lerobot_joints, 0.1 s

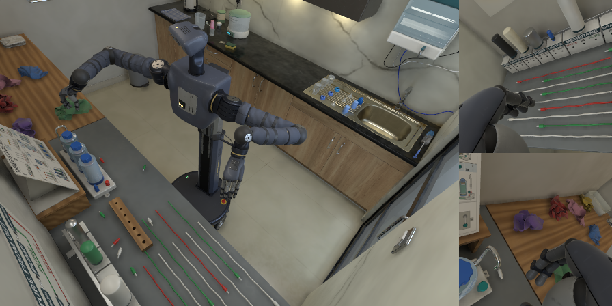R joints 74 82 -65 116 54 -105 95, 452 -491 1175, 0 0 -100, 35 -94 0, 28, tips 15 25 124, 24 68 126, 7 68 125, -10 40 66, -21 39 59. L joints 106 107 -85 137 74 -83 49, 359 429 1211, 0 0 -100, -94 -34 0, 96, tips 15 12 123, 21 -106 124, 4 -106 125, -13 -107 122, -28 -104 102. Torso joints 829. Base. Camera 905 714 2079, -59 -32 -74, -57 81 11
{"right_j1.pos": 73.8, "right_j2.pos": 82.0, "right_j3.pos": -64.9, "right_j4.pos": 115.6, "right_j5.pos": 54.2, "right_j6.pos": -105.0, "right_j7.pos": 94.6, "right_grip.pos": 29, "right_thumb_x.pos": 15.0, "right_thumb_y.pos": 25.5, "right_thumb_z.pos": 124.4, "right_index_x.pos": 23.8, "right_index_y.pos": 68.1, "right_index_z.pos": 125.5, "right_middle_x.pos": 6.7, "right_middle_y.pos": 68.1, "right_middle_z.pos": 125.4, "right_ring_x.pos": -10.1, "right_ring_y.pos": 40.0, "right_ring_z.pos": 65.7, "right_little_x.pos": -21.1, "right_little_y.pos": 39.3, "right_little_z.pos": 59.3, "left_j1.pos": 105.9, "left_j2.pos": 107.0, "left_j3.pos": -84.6, "left_j4.pos": 137.1, "left_j5.pos": 74.0, "left_j6.pos": -83.1, "left_j7.pos": 48.9, "left_grip.pos": 100, "left_thumb_x.pos": 15.1, "left_thumb_y.pos": 12.0, "left_thumb_z.pos": 123.1, "left_index_x.pos": 21.1, "left_index_y.pos": -105.7, "left_index_z.pos": 124.2, "left_middle_x.pos": 4.0, "left_middle_y.pos": -106.2, "left_middle_z.pos": 125.3, "left_ring_x.pos": -12.5, "left_ring_y.pos": -106.9, "left_ring_z.pos": 121.6, "left_little_x.pos": -28.1, "left_little_y.pos": -104.4, "left_little_z.pos": 102.2, "t1.pos": 828.7, "forward.pos": 0.0, "left.pos": 0.0, "turn_left.pos": 0.0}

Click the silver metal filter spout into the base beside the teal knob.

{"right_j1.pos": 73.9, "right_j2.pos": 86.9, "right_j3.pos": -63.7, "right_j4.pos": 122.6, "right_j5.pos": 57.0, "right_j6.pos": -101.7, "right_j7.pos": 90.4, "right_grip.pos": 29, "right_thumb_x.pos": 15.2, "right_thumb_y.pos": 25.5, "right_thumb_z.pos": 124.4, "right_index_x.pos": 23.8, "right_index_y.pos": 68.4, "right_index_z.pos": 125.6, "right_middle_x.pos": 6.6, "right_middle_y.pos": 68.2, "right_middle_z.pos": 125.4, "right_ring_x.pos": -10.2, "right_ring_y.pos": 39.9, "right_ring_z.pos": 65.6, "right_little_x.pos": -20.8, "right_little_y.pos": 39.3, "right_little_z.pos": 59.4, "left_j1.pos": 105.9, "left_j2.pos": 107.0, "left_j3.pos": -84.6, "left_j4.pos": 137.1, "left_j5.pos": 74.0, "left_j6.pos": -83.1, "left_j7.pos": 48.9, "left_grip.pos": 100, "left_thumb_x.pos": 15.1, "left_thumb_y.pos": 12.0, "left_thumb_z.pos": 123.1, "left_index_x.pos": 21.1, "left_index_y.pos": -105.7, "left_index_z.pos": 124.2, "left_middle_x.pos": 4.0, "left_middle_y.pos": -106.2, "left_middle_z.pos": 125.3, "left_ring_x.pos": -12.5, "left_ring_y.pos": -106.9, "left_ring_z.pos": 121.5, "left_little_x.pos": -28.1, "left_little_y.pos": -104.4, "left_little_z.pos": 102.2, "t1.pos": 828.6, "forward.pos": 0.0, "left.pos": 0.0, "turn_left.pos": 0.0}
